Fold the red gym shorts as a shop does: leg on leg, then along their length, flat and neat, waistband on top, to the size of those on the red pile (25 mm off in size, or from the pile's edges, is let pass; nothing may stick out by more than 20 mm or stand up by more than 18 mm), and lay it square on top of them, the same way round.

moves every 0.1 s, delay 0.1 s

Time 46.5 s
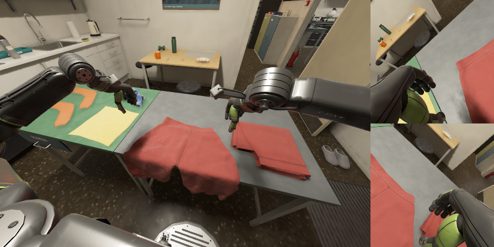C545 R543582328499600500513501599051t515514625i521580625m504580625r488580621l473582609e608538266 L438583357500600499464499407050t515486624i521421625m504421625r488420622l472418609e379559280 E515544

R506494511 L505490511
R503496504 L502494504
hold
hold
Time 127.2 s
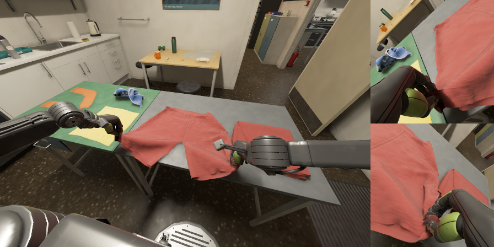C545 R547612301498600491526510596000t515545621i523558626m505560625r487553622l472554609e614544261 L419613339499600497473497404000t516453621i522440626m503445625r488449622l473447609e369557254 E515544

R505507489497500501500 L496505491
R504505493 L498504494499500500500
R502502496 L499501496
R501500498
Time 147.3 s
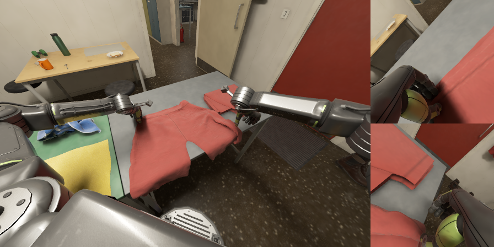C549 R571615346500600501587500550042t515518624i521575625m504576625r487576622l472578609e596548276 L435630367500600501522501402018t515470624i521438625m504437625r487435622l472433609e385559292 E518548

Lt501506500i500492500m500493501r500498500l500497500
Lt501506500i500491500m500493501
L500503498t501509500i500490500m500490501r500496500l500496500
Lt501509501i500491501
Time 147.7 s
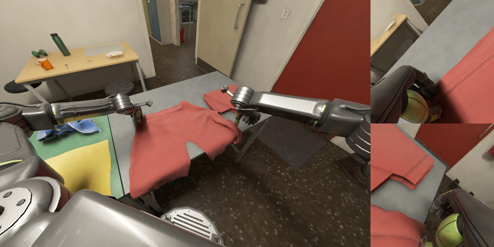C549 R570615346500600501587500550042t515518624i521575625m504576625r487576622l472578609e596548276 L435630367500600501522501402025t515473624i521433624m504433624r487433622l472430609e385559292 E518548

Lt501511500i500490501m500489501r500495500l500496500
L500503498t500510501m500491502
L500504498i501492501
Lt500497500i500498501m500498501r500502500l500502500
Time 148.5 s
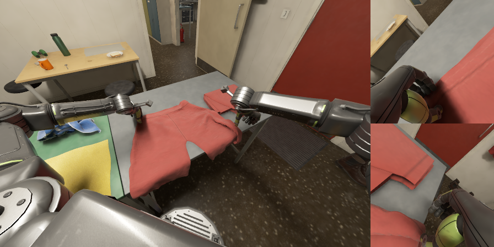C549 R570615346500600501587500550042t515518624i521575625m504576625r487576622l472578609e596548276 L435630367500600501522501402024t516468622i521430625m504428624r487430622l472428609e385559292 E518548

Lt499498500i500503500r500505500l500505500
L500498499500500500500t498507504i500499502m500501502r500506500l500506500
L500494498t498508504r500505500l501505500
L500487497499500500500t499508503i500498501l501504500
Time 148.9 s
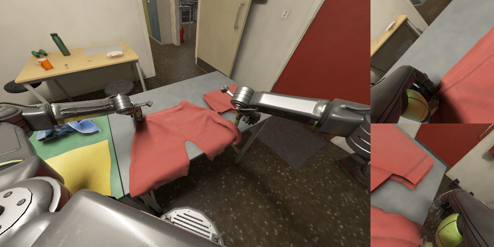C549 R570615346500600501587500550042t515518624i521575625m504576625r487576622l472578609e596548276 L435630367500600501522501402006t517457620i521438623m504435623r487434622l472433609e385559292 E518548

L501476497499501500500t499506502i500498501r500501500l500501500
L502467498500502500500t499506501r500499500l500498500
L505468501500507500500t499514502i500491501m500493501r500490500l500490500
L510476504500513500500t500511502i500493501m500495501r500493500l500493500
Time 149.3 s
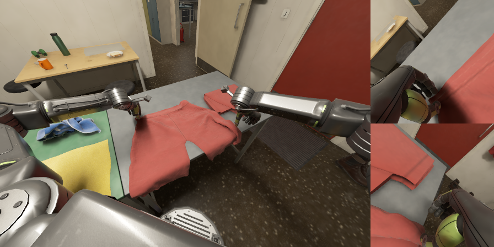C549 R571615346500600500587500550042t515518624i521575625m504576625r487576622l472578609e597548275 L435621366500600500521500402016t515466623i521436625m504434625r487437622l472435609e384557290 E518548

L516482508500516500500t500512501i500491500m500492500r500490499l500490500
L522483511500516500500t500503500i500498500m500498500r500497500l500498500
L527483514500516500500t500506500i500495500m500495500r500494500l500494500
L531483515500517500500t500500499i500500499m499500500r501500500l500500499
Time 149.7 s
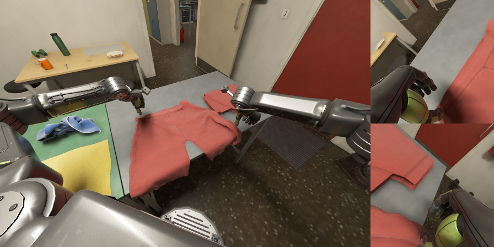C549 R571615346500600501587500550042t515518624i521575625m504576625r487576622l472578609e597548275 L442612370500600500499500400037t515479625i521427626m504427625r487426622l472425609e385555292 E518548

L534484516500517500500t500505500i500496500m500496500r500496500l500495500
L535486517500516500500t500501500i500499500m500499500r500500499l500499500e521494524
L534488517500516500500t500505500i500495500m500495500r500496500l500495500
L533490517501517500500t500501500i500499500m500499500r500499500l500499500
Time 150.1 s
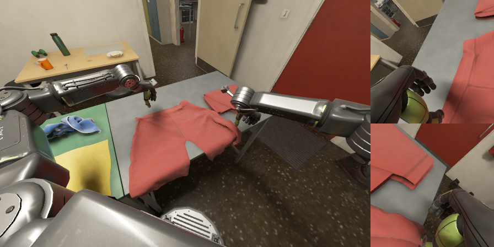C549 R571616346500600500587500550042t515518624i521575625m504576625r487576622l472578609e596548275 L456607377500600499474499404043t515482624i521424625m504424625r487424622l472421609e393554301 E518548

L532495516501517500500t500503500i500497500m500497500r500497500l500497500
L533498516500516500500r500498500
L534501516500516500500
L535504516501516500500
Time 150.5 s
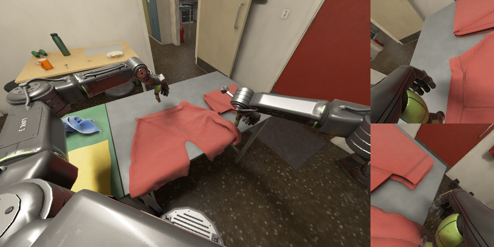C549 R570616345500600500587500550042t515518624i521575625m504576625r487576622l472578609e596548275 L471605385500600499450499414049t515485624i521421625m504421625r487421621l472418609e404554310 E518548

L536508515501516500500
L536511514501517500500
L536513515501517500500
L536516514501516500500
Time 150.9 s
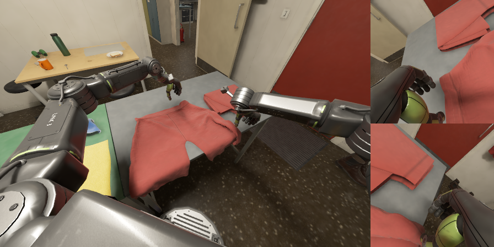C549 R570616345500600501587500550042t515518624i521575625m504576625r487576622l472578609e596548275 L486608392500600499429499429050t515485624i521421625m504421625r487420622l472418609e420558318 E518548

L529516511500513500500
L519511507501509500500
L509505502
L502501499501501500500
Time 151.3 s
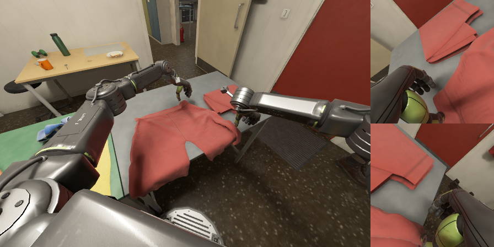C549 R570616345500600500587500550042t515518624i521575625m504576625r487576622l472578609e596548275 L499615397500600499417499445050t515485624i521421625m504421625r487420622l472418609e438563322 E518548

hold
hold
L500498499
hold
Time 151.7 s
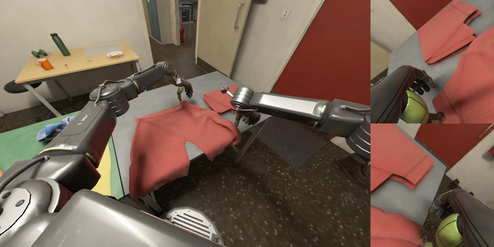C549 R570616345500600501587500550042t515518624i521575625m504576625r487576622l472578609e596548275 L500616398500600499416500446050t515485624i521421625m504421625r487420622l472418609e440563322 E518548

R500500499t500501500i500499500r500498500l500499500 L501499499
R500503501t500506500i500497500m500498500 L501502500
R499507504t500505500i500496500m500495500r500496500l500496500 L502506501
R499511505t501514498i500493499m500496499l500496500 L504511503
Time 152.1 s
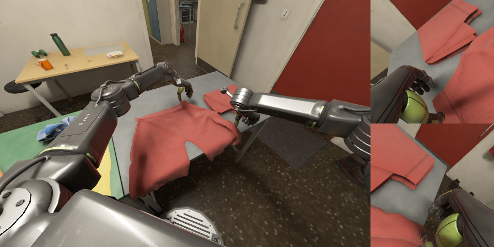C549 R570617346500600500587500550038t515521624i521573625m504574625r487574622l472577609e596549275 L500617398500600499416499445050t515485624i521421625m504421625r487420622l472418609e440564322 E518548

R499515505t500501500i500498500m500497500r500497500 L504515503
R500518503t500506499i500496499 L502517501501500500500
R500517500t499495501i500501501l500499500 L500516499
R499512499500500500500i500501500 L500512498
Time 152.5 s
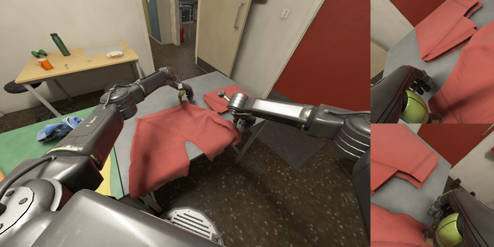C549 R570625348500600500587500550027t516528624i521569625m504571625r487571622l472574609e593553277 L501624400500600500416500445050t515485624i521421625m504421625r487420622l472418609e445567322 E518548

R499506499 L501506498
hold
R501500499
hold
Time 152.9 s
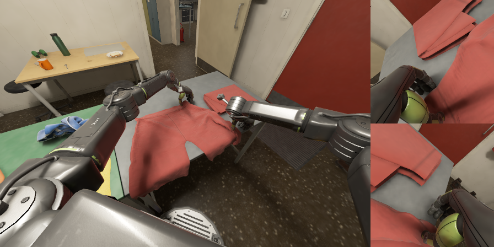C549 R570627348500600500587500550032t515524624i521570625m504571625r487571622l472573609e592555277 L501627400500600500416500446050t515485624i521421625m504421625r487420622l472418609e447569321 E518548

hold
hold
hold
L499498497
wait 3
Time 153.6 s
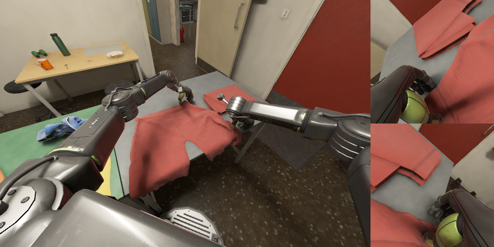C549 R570628348500600500587500550032t515524624i521570625m504571625r487571622l472573609e592555277 L501627399500600500416500446050t515485624i521421625m504421625r487420622l472418609e446569321 E518548

hold
R501501498 L500501498
R501503498 L500503498
R500504499 L501504498
R500504499 L500504498
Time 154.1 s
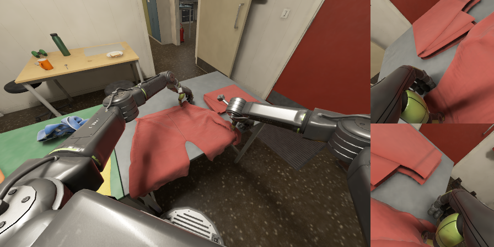C549 R570629348500600500587500550032t515524624i521570625m504571625r487571622l472573609e593555277 L501629399500600500416500446050t515485624i521421625m504421625r487420622l472418609e446570321 E518548

R500504499 L500504498
R500504499 L500504498
R500505499 L500504498
R500499499 L500498498
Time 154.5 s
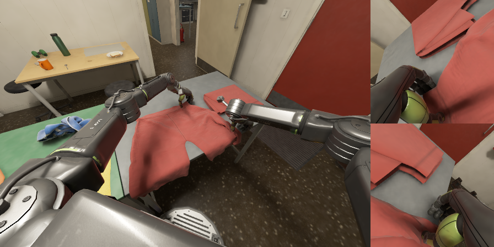C549 R570630348500600500587500550032t515524624i521570625m504571625r487571622l472573609e592556278 L501630400500600500416500446050t515485624i521421625m504420625r487420622l472418609e447571321 E518548

hold
Lt501501500
hold
Rt501499500
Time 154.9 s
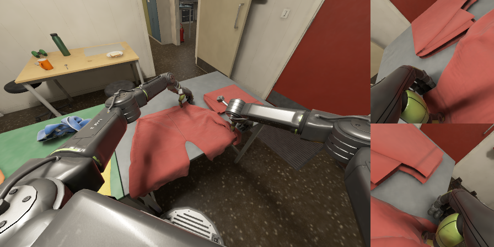C549 R570630348500600500587500550032t514524624i521570625m504571625r487571622l472573609e592556278 L501630400500600500416500446050t515486624i521421625m504420625r487420622l472418609e447571321 E518548

L500499498
hold
hold
hold
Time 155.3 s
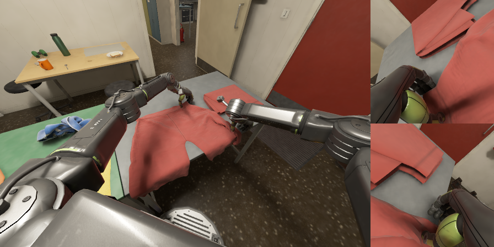C549 R570630348500600500587500550032t515523624i521570625m504571625r487571622l472573609e592556278 L501630400500600500416500446050t515486624i521421625m504420625r487420622l472418609e447571321 E518548

hold
hold
hold
hold
hold
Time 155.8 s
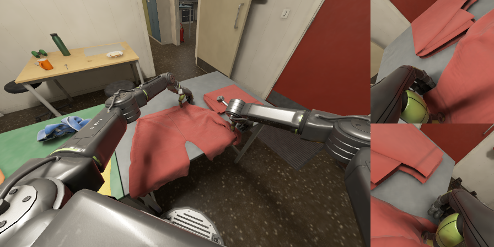C549 R570630348500600500587500550032t515523624i521570625m504571625r487571622l472573609e592556278 L501630400500600500416500446050t515486624i521421625m504420625r487420622l472418609e447571321 E518548

Rt501499501
Lt500500501
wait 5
R501500499 L500500498t501501499
R501501499t501498499
hold
Rt500503499r500495500l500495500 L500501498t500498500i500501500m500501500r500506500l500506500
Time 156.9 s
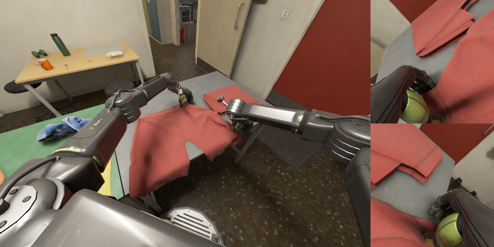C549 R570630348500600500587500550032t515523625i521570625m504571625r487571622l472573609e592556278 L501630400500600500416500446050t515486624i521421625m504420625r487420622l472418609e447571321 E518548

R500501499t500509499i500497500m500498500 Lt501489499i500506499m500503499
Rt500500501i500500501m500499500r500497500l500497500 Lt501480497i500510499m500505499
Rt501507499i500495499m500497499r500497500l500497500 Lt502477496i500512499m500506499r500502500l500502500
R501501499t500499500i500499500m500499500r500499500l500499500 Lt501482496i500510498m500507499r500504500l500504500
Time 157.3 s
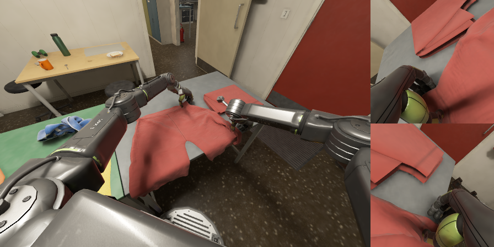C549 R570630348500600500586500550027t515527624i521569625m504569625r487567622l472569609e592557278 L501631400500600500416500446038t515477623i521426625m504423625r487426622l472424609e448571321 E518548

Rt501506499i500496499m500498500r500497500l500497500 Lt501492499i500507499m500506500r500506500l500506500
Rt500499500i500501500m500501500r500499500l500499500 L500500499t500501501i500503500m500505500r500507500l500507500
R501501499t501507499i500497500m500499500r500498500l500498500 Lt499505502i500500501r500506500l500506500
R501502499t500499500i500501500 L500500498t499506502r500505500l500505500
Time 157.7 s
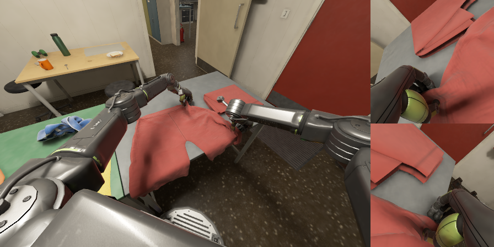C549 R570631348500600500586500550023t515529623i521566625m504568625r487564622l472566609e592557278 L501631400500600500416500446015t516462621i521435624m504431624r487432622l472430609e448571321 E518548

Rt500506499i500497500m500498500 Lt499506502m500501501
R501501499t499496501i500502500m500499500r500504500l501504500 L500501498t499506502i500499501r500502500
Ll501501500
Rt500498501i500501500r500498500l500498500
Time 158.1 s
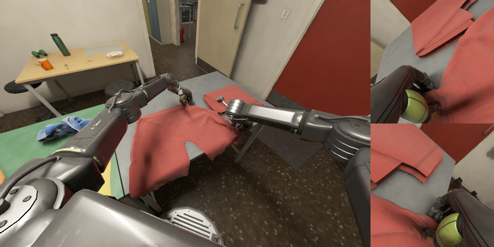C549 R570631348500600500586500550021t515530623i521565625m504567625r487564622l472566609e592557278 L501631400500600500416500446018t515466622i521434625m504432625r487436622l472434609e448571321 E518548

Rt500506499i500495499m500498500 Lt500507502i500499500m500499500r500498500l500498500
Rt500498501i500500501m500500501r500498500l500498500 Lt500510502i500496500m500497500r500493500l500493500
Rt500503500i500499500m500499500r500498499l500499500 Lt500511502i500495500m500496500r500491500l500491500
Rt501511497i500496499m500497499l500498500 Lt500511501
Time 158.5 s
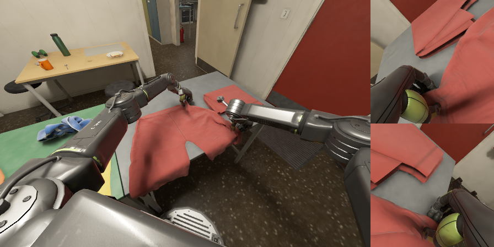C549 R570631349500600500587500550019t515530623i521564625m504566625r487563622l472565609e592557278 L501631400500600500416500445022t515469623i521432625m504431625r487434622l472432609e448571322 E518548

Rt501514496i500493498m500495498r500498500 L499502498t500510501
Rt501508498i500496499m500497499 Lt500510501
Rt500500501i500500501m500499500r500498500l500498500 L499501498
R500500499t499495502i500502501 L498501498t501508501
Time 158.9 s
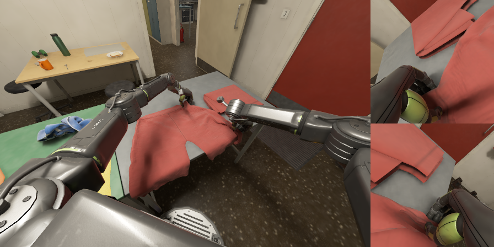C549 R570631348500600500587500550005t516541621i521560624m504562624r487561622l472563609e592557278 L502631400500600500416500446033t514476624i521428625m504428625r487428622l473426609e448571321 E518548

Rt499494502i500502501m500500501r500498500
R500501499r500498500l500498500
hold
Rt499495502 Lt501503501
Ri500501500 Lt501500500i500501500r500506500l500506500
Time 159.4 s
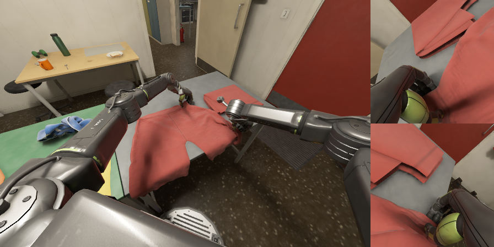C549 R570631349500600500587500550009t516538622i521562625m504562625r487558622l472560609e592557278 L501630400500600500416500446038t515481624i521428625m504428625r487428622l473426609e448571321 E518548

L499501498t501493499i500504499m500502499
R500502498r500499500 Lt501489498i500506499m500503499
Lt501485497i500507498m500504499r500502500
Rt500494501r500502500l500502500 Lt501481495i499510498m500506499r500502500l500502500
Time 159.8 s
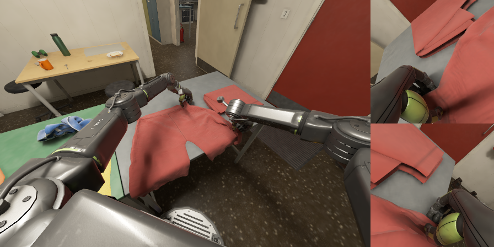C549 R570631349500600500587500550010t515538623i521563625m504562625r487558622l472560609e592557278 L501631400500600500416500446027t515474623i521432625m504430624r487433622l473431609e448571321 E518548

Rr500504500l500504500 Lt501484496i499509498m500506499r500503500l500503500
R500501498r500505500l501505500 L500500498t501488497i500507499m500505499r500503500l500503500
Rt499494502 Li500505500m500504500r500504500l500504500
Rt499493502 Lt500498500i500503500r500504500l500504500
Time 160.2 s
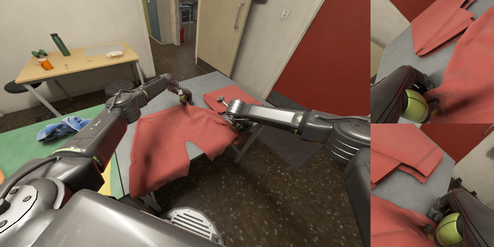C549 R570631348500600500587500550012t516536623i521563625m504562625r487562622l472564609e592557278 L501631400500600500416500446007t516459620i521440623m504436624r487436622l472434609e448571321 E518548

Rt499493502 L500500498t500502501i500502500r500504500l500504500
Rt499493502 Lt500504502i500501500m500502500r500504500l500504500
Rt499493502 L500501499t499505502i500500501
Rt500493502 Lt499506503i500499501m500501501
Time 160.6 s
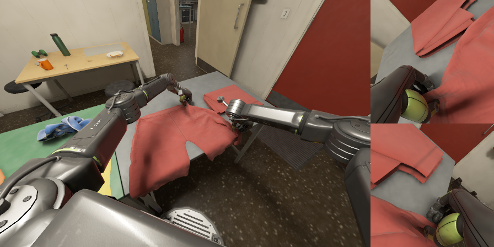C549 R570631349500600500587500550014t515533624i521563625m504562625r487563622l473565609e592557278 L501631400500600500416500446007t516461621i521440624m504438624r487441622l472439609e448571321 E518548

Rt500498501r500495500l500495500 Lt499505502
Rt501506498i500497499m500498499 Lt499506501i500498500m500499500r500498500l500498500
R499502499t500501500i500501500m500500501r500497500l500497500 L499502498t499507502i500497500m500498500r500495500l500495500
Rt501509497i500497499m500498499r500499500l500499500 Lt499507502i500497500m500497500r500493500l500493500
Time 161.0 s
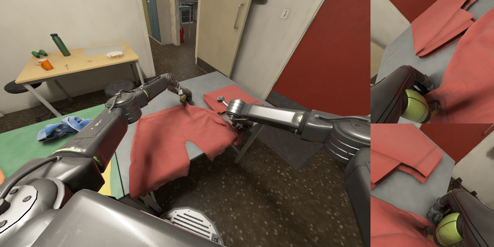C549 R570631349500600500587500550012t515534624i521561625m504561625r487559622l473561609e592557278 L501631400500600500416500446011t516464622i521439625m504438625r487441622l472439609e448571322 E518548

Rt502514495i500493498m500497499 Lt500507502
Rt502519493i499490497m500495498r500499500 Lt500508502
Rt499494503i500500502m500499501r500501500l500501500 L499502498t500503501r500505500l500505500
Rt500496502i500502501m500500501r500499500l500499500 L498501498t501494499i500504499m500503499
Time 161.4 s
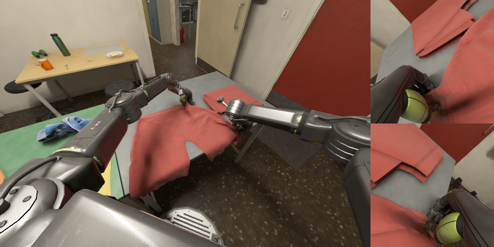C549 R570631348500600500587500550000t516544621i521558624m504559624r487558622l473560609e592557278 L502631400500600500416500446016t515467623i521436625m504435625r487435622l472433609e448571321 E518548

R500500499t501506498i500496499m500497499r500498500l500497500 Lt502485495i500509497m500505498
Rt501512495i500492497m500495498r500496500l500496500 Lt502481493i500511497m500506498
R500501499t501507498i500495499m500496499 Lt501486495r500501500
Rt500505499i500497499m500498500 Lt501489496i500506498
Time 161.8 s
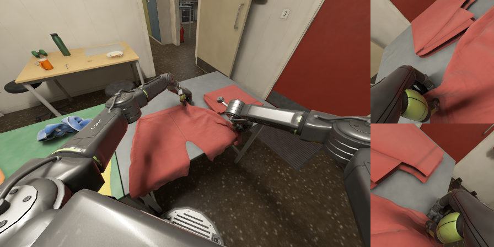C549 R570631348500600500587500550000t516543622i521557624m504558624r487556622l473557609e592557278 L501631400500600500416500446005t516459621i521440624m504438624r487441622l472439609e448571321 E518548

R500501499t500503499i500498499 Lt501491497r500501500l500501500
R500502499t500501500i500499500r500499500l500499500 L500501498t500493498i499505499m500503500r500501500
Rt500498501i500499500m500499500 Lt500496499i499504499m500502500l500501500
Rt500497501i500500501 Lt500499500i500503500r500501500l500501500
Rt500500501i500498499m500498499 Lt500495498i500505498m501503499r500502500l500501500
R500501498t500502499i500497499r500499500 L500502498t501488495i500509497m501505498l500501500
Rt501506498i500495498m500497499 Lt501485494i499510497m500506498
Rt501513495i499491497m501495498l500499500 L500501498
Rt502515494i499490497m501494498
R500502499 Lt501485494i500510496l500501500
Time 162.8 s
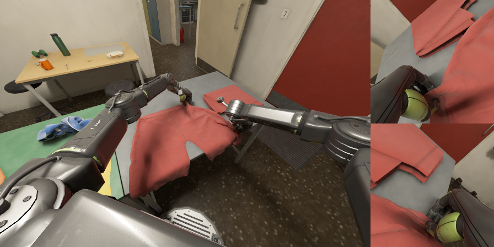C549 R570631348500600500587500550000t516544622i521558625m504558625r487554622l472555609e592557278 L501631400500600500416500446004t516459622i520440625m504440625r487444622l472441609e448571321 E518548

Rt502515493i499490496m500493497r500499500 Li500511496m501505498r500501500
Rt502516493i499490496
hold
R501501499
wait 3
R501497499 L501497498
R502493499 L501493498
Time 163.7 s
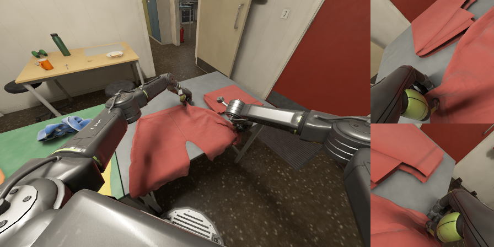C549 R570631349500600500586500550000t515544622i520557625m504557625r487553622l472555609e592557278 L501631400500600500416500445004t516458622i521440625m504440625r487445622l472442609e448571321 E518548

R503486499 L500488499l500501500
R502481498 L499484499
R501479497i500489496 L499483499m500505498
R501479497 L499484499
